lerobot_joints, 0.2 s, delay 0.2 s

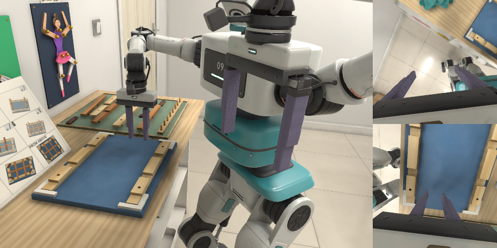R joints 98 65 -101 136 -91 84 19, 316 -238 70, 0 1 -100, 78 -63 0, 43. L joints 6 127 23 118 136 -94 36, 300 322 313, 0 0 -100, 0 -100 0, 128. Torso joints 317. Base. Camera 602 649 537, -43 -80 -41, -89 46 3
{"right_j1.pos": 97.6, "right_j2.pos": 65.5, "right_j3.pos": -101.2, "right_j4.pos": 136.1, "right_j5.pos": -90.9, "right_j6.pos": 84.3, "right_j7.pos": 19.0, "right_grip.pos": 34, "left_j1.pos": 5.6, "left_j2.pos": 126.8, "left_j3.pos": 23.0, "left_j4.pos": 117.7, "left_j5.pos": 135.8, "left_j6.pos": -94.4, "left_j7.pos": 35.6, "left_grip.pos": 100, "t1.pos": 316.6, "forward.pos": 0.0, "left.pos": 0.0, "turn_left.pos": 0.0}

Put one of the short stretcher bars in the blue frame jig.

{"right_j1.pos": 97.1, "right_j2.pos": 85.9, "right_j3.pos": -100.1, "right_j4.pos": 135.3, "right_j5.pos": -91.8, "right_j6.pos": 87.6, "right_j7.pos": -1.8, "right_grip.pos": 34, "left_j1.pos": 5.6, "left_j2.pos": 126.9, "left_j3.pos": 23.0, "left_j4.pos": 117.7, "left_j5.pos": 135.8, "left_j6.pos": -94.3, "left_j7.pos": 35.7, "left_grip.pos": 100, "t1.pos": 316.5, "forward.pos": 0.0, "left.pos": 0.0, "turn_left.pos": 0.0}
